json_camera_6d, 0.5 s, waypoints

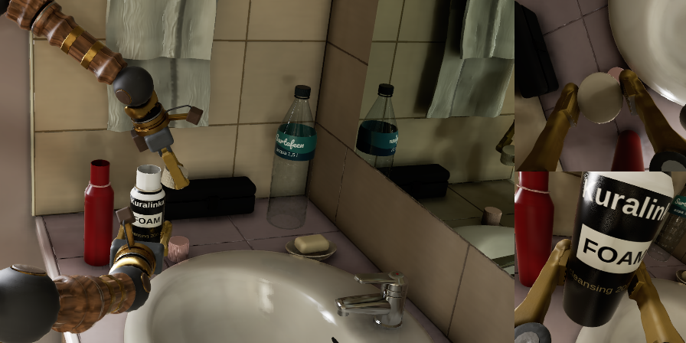R -202 105 1388, 1 -38 93, 99 10 3, 57. L -157 3 1494, 31 75 58, 28 51 -81, 43. Camera 790, 10 -92 -39
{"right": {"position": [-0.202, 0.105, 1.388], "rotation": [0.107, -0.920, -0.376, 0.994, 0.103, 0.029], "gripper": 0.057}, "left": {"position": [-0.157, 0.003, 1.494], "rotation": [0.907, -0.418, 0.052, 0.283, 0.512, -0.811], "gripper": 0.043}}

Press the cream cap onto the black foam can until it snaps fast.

{"right": {"position": [-0.202, 0.104, 1.387], "rotation": [0.107, -0.920, -0.378, 0.994, 0.104, 0.029], "gripper": 0.048}, "left": {"position": [-0.173, -0.068, 1.368], "rotation": [0.812, -0.508, 0.289, 0.520, 0.404, -0.753], "gripper": 0.042}}
